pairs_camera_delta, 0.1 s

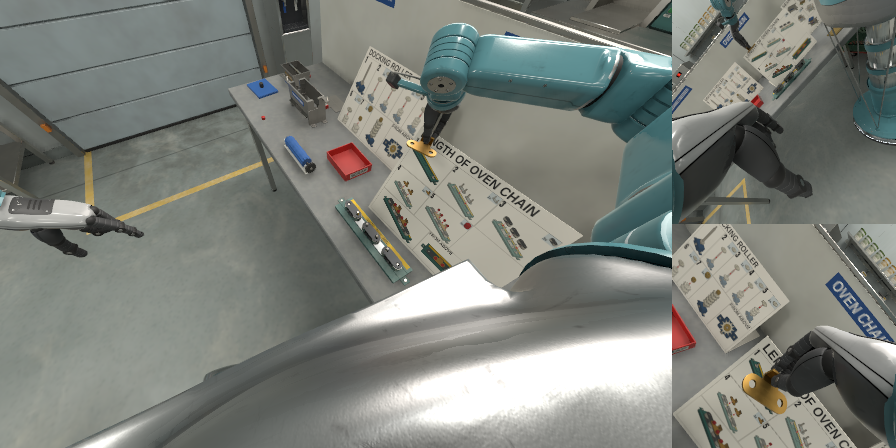R 227 -213 546, 0 53 85, 67 -63 39, 0, tips 15 39 124, 24 52 126, 6 53 125. L -454 37 447, 0 53 85, -90 36 -23, 59, tips 15 4 124, 15 -97 125, 6 -44 74. Base. Camera 642, 0 -53 -85

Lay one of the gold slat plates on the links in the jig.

R: position x=-37 y=+36 z=+21 rotation rx=+0.0 ry=+1.6 rz=+2.5 thumb thumb_x=+3 thumb_y=+18 thumb_z=-7 index index_x=-3 index_y=-10 index_z=-4 middle middle_x=-1 middle_y=-8 middle_z=-4 | L: position x=+0 y=+0 z=+0 grip=+1 thumb thumb_x=+0 thumb_y=+0 thumb_z=+0 index index_x=+0 index_y=+1 index_z=+0 middle middle_x=+0 middle_y=+0 middle_z=+0 | base forward=+0 left=+0 turn_left=+0.0
